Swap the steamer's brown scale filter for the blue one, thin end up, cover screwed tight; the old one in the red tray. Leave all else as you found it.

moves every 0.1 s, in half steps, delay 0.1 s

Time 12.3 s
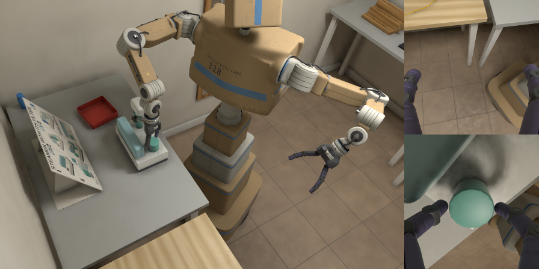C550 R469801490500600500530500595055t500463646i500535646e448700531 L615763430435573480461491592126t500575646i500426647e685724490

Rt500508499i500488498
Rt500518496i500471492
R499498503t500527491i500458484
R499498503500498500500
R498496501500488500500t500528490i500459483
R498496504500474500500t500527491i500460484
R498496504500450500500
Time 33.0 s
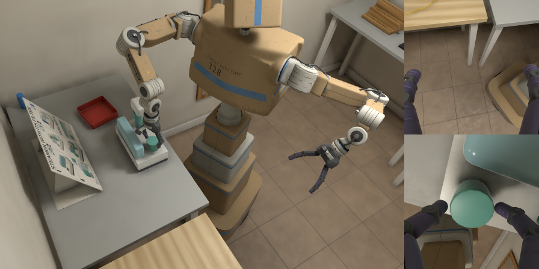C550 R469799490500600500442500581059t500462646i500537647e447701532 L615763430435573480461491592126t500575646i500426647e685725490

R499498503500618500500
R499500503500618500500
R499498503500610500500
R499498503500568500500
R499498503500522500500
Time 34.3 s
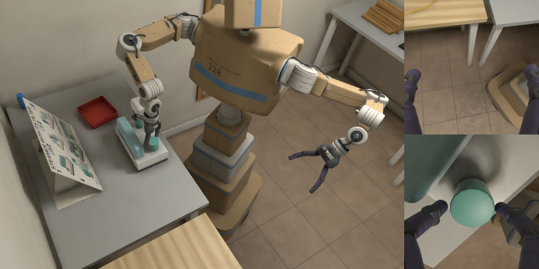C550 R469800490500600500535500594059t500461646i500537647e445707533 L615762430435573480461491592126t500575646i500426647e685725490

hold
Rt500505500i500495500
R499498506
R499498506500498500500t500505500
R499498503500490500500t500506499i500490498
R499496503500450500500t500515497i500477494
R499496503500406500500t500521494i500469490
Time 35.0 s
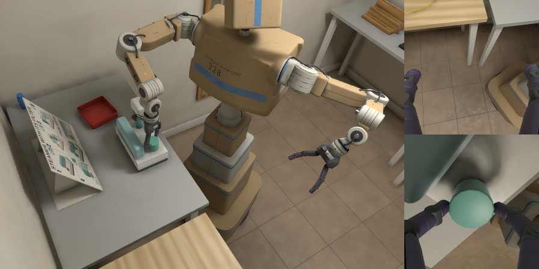C550 R469800490500600500531500595052t500465646i500534647e445707533 L615762430435573480461491592126t500575646i500426647e685725490

R499496503500386500500t500518495i500474492
R499496503500384500500t500516496i500477493
R499496503500382500500t500513497i500481495
R499496503500380500500t500511498i500483496
R499496503499384498500t500510498i500485497e513472494
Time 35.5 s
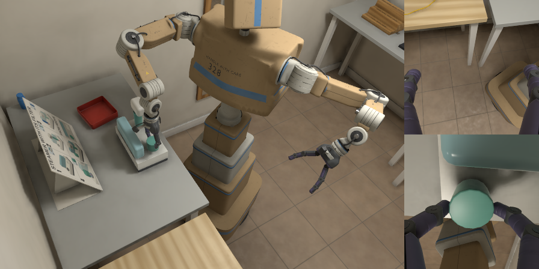C550 R469800490500600500436500577049t500467646i500533647e447702531 L615763430435573480461491592126t500575646i500426647e685725490

R501496504499390498500t500509498i500486497
R499496503498430501500
Ri500487497
R499496503500496500500i500486497
hold
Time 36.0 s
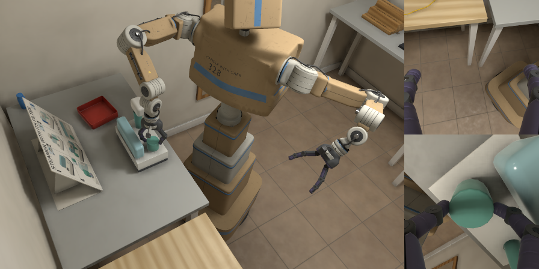C550 R469800490500600500401500513050t500466646i500533647e449697530 L615763430435573480461491592126t500575646i500426647e685725490

hold
R501496504500502500500t500508499i500489498
Rt500503500i500496500
R498496504500502500500t500499500i500501500
R498496504500512500500t500497500i500503500
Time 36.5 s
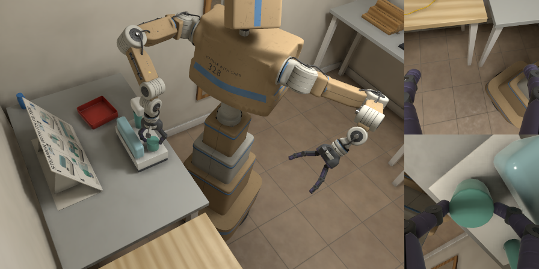C550 R469799490500600500401500513051t500466646i500534647e449697530 L615762429435573480461491592126t500575646i500426647e685725490

R499498503500552500500t500496500i500504500
R499498503499594498500
R499498503500614500500i500503500
R499498503500618500500
R499498503500616500500
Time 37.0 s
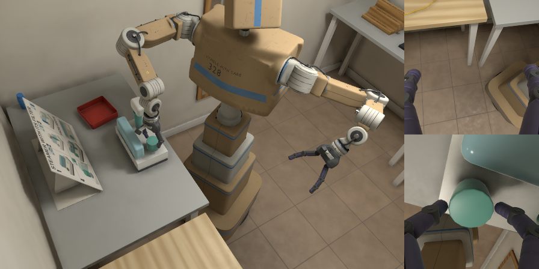C550 R469799490500600500443500582060t500461646i500538647e447702532 L615762430435573480461491592126t500575646i500426647e685725490

R499498503500616500500
R501498504500616500500
R499498503501610502500e501514497
R499500503501568502500
R501498502500522500500
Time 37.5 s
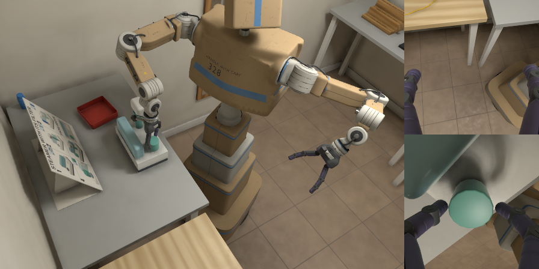C550 R469799490500600500531500595060t500461646i500538647e445707533 L615762430435573480461491592126t500575646i500426647e685725490

R499498503
hold
Rt500505500i500495500
hold
R499498503498498501500t500505500i500495500
Rt500503499i500495499
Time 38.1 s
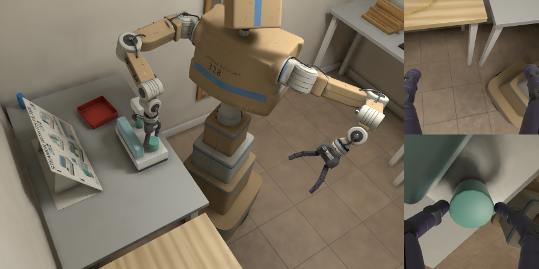C550 R469800490500600500535500594054t500465646i500535647e445707533 L615763430435573480461491592126t500575646i500426647e685725490

R498498504500490500500t500511497i500483496
R499498503500450500500t500519495i500472492
R499496503500406500500t500519495i500472492
R499496503500384500500t500519495i500473492
R499496503500382500500t500517496i500477494
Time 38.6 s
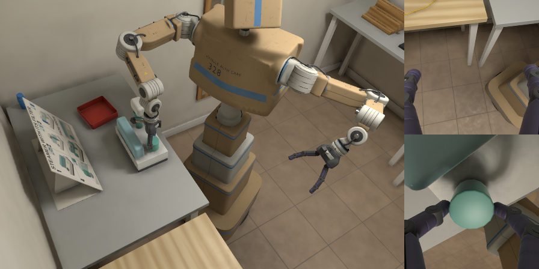C550 R469800490500600500487500599049t500466646i500532646e446704532 L615763430435573480461491592126t500575646i500426647e685725490

R499496503500382500500t500515497i500480495
R501496504500384500500t500513498i500482496e509472496
R499496506499382498500t500512498i500483496
R498496504500390500500i500484497
R499496503500434500500t500512498i500485497
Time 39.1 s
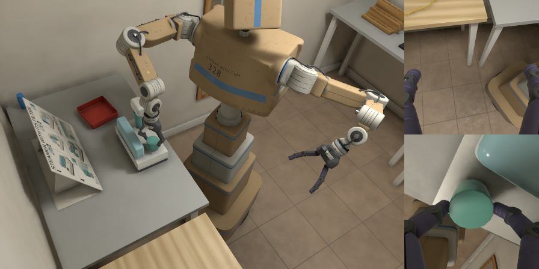C550 R469799490500600500405500532050t500466646i500532646e449698531 L615763429435573480461491592126t500575646i500426647e685725490

R499496506500476500500t500511498i500486497
Ri500486497
Ri500487497
Rt500508499i500490498
Rt500503500i500497500
R498498504500502500500t500499500i500501500
R499498506500504500500t500497500i500503500
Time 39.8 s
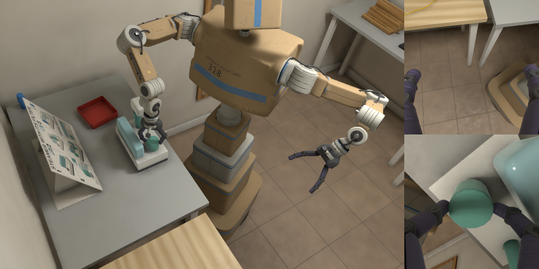C550 R469799490500600500401500513052t500465646i500533647e449698531 L615762430435573480461491592126t500575646i500426647e685725490

R501498504500514500500t500496500i500504500
R499498503500552500500
R498498501500594500500t500499500i500503500
R499498503500614500500
R499498503500616500500
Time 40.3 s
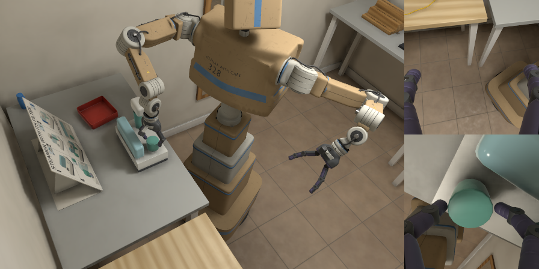C550 R469799490500600500419500559060t500461646i500537647e448700532 L615762430435573480461491592126t500575646i500426647e685725490

R499498503500616500500
R501498502500616500500e497516499
R501498502500616500500
R499498503500606500500
R501500504500564500500
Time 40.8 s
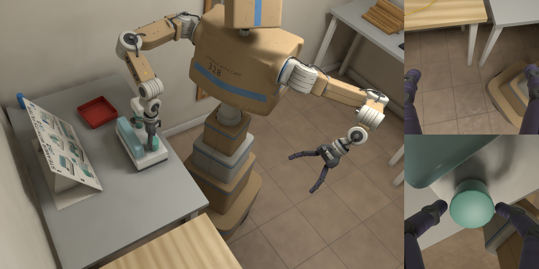C550 R469799490500600500516500599060t500461646i500538647e446706533 L615763429435573480461491592126t500575646i500426647e685724490

R499498503500524500500
hold
hold
Rt500505500i500495500
R501498502500498500500
Rt500505500i500495500
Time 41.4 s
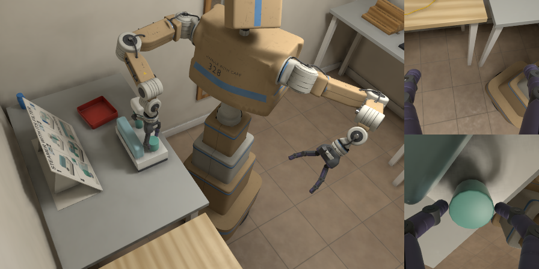C550 R469799490500600500535500594054t500465646i500535647e445707533 L615762430435573480461491592126t500575646i500426647e685725490

R499498503500490500500t500507498i500490498
R499496503498448501500t500514497i500480495
R499496503498406501500t500519495i500472492
R499496503500386500500t500516496i500476493
R499494503500382500500i500478494
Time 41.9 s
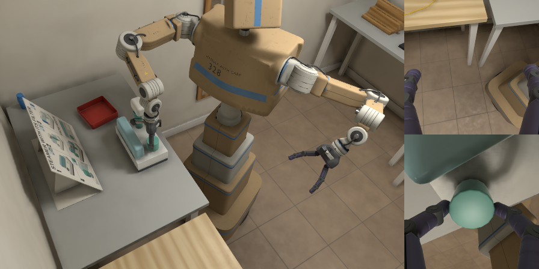C550 R469800490500600500487500599049t500467646i500533646e446706532 L615762430435573480461491592126t500575646i500426647e685725490

R499494503500382500500t500513497i500481496e512472492
R499496503500384500500t500511498i500484497
R499494503499380498500t500510498i500485497
R499494503499392498500t500509498i500486497
R499496503500434500500i500487497
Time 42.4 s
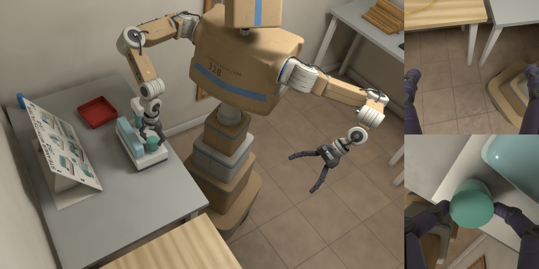C550 R469799490500600500405500532050t500467646i500533647e448699531 L615763429435573480461491592126t500575646i500426647e685724490

R499496503500476500500t500509498
hold
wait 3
R499494503
hold
hold
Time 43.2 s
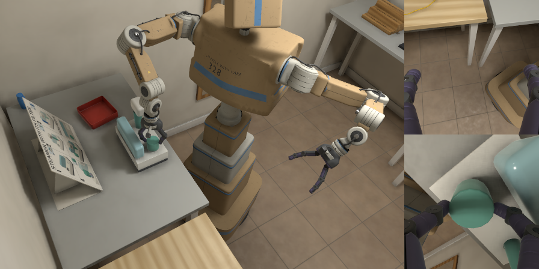C550 R469799490500600500401500513051t500466646i500533647e449698531 L615762430435573480461491592126t500575646i500426647e685724490

Rt500507499i500490498
Rt500502500i500497500
R499494503498502501500t500499500i500501500
R499494503500512500500t500497500i500503500
R499496503500552500500t500496500i500504500
R499498503500594500500
R499500503500612500500
R499500503500616500500e492518503
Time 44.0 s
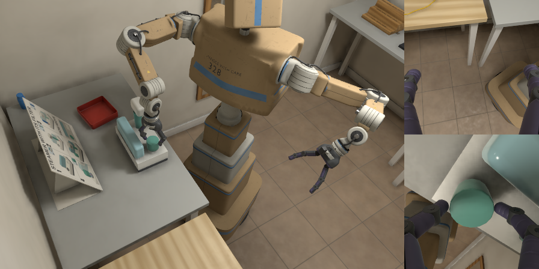C550 R469799490500600500413500549059t500462646i500537647e448700531 L615763430435573480461491592126t500575646i500426647e685724490

R499498506500614500500
R499498503500618500500
R499498503500618500500
R499498503500608500500e500508500
R501498504500566500500
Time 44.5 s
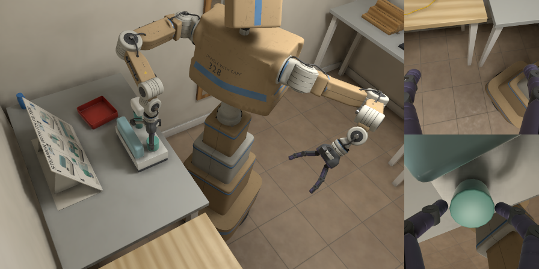C550 R469799490500600500506500600060t500462646i500538647e446706533 L615763430435573480461491592126t500575646i500426647e685724490

R499498503500524500500
R499498503
hold
Rt500505500i500495500
hold
